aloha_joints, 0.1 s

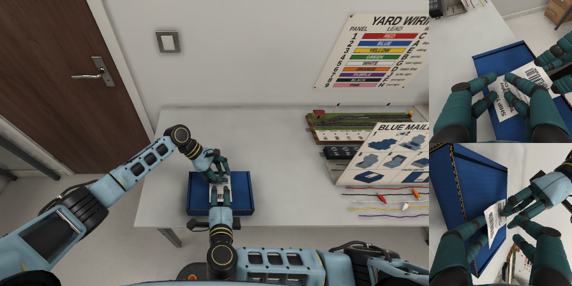R joints 16 23 -90 112 135 89 -90, 348 -13 910, 88 0 -48, 48 1 88, 42, tips 18 -29 131, 19 29 131, -19 29 131, -19 -30 131. L joints 35 17 -50 74 80 -76 10, 430 -23 896, -25 -66 -71, -93 36 -1, 11, tips 18 14 131, 19 -13 131, -19 -13 131, -19 14 131. Torso joints 811. Base. Head 1 53. Camera 123 1 1503, 60 1 -80, 2 -100 0
[0.603, 0.299, -0.870, 1.285, 1.402, -1.319, 0.170, 0.10, 0.018, 0.014, 0.131, 0.019, -0.013, 0.131, -0.019, -0.013, 0.131, -0.019, 0.014, 0.131, 0.285, 0.404, -1.562, 1.958, 2.364, 1.548, -1.571, 0.38, 0.018, -0.029, 0.131, 0.019, 0.029, 0.131, -0.019, 0.029, 0.131, -0.019, -0.030, 0.131, 0.811, 0.000, 0.000, 0.000, 0.015, 0.930]

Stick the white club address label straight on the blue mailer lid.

[0.601, 0.293, -0.873, 1.261, 1.401, -1.317, 0.161, 0.10, 0.018, 0.014, 0.131, 0.019, -0.014, 0.131, -0.019, -0.027, 0.135, -0.019, 0.015, 0.131, 0.257, 0.406, -1.588, 1.979, 2.327, 1.579, -1.569, 0.38, 0.018, -0.029, 0.131, 0.019, 0.030, 0.131, -0.019, 0.030, 0.131, -0.019, -0.029, 0.131, 0.811, 0.000, 0.000, 0.000, 0.015, 0.929]
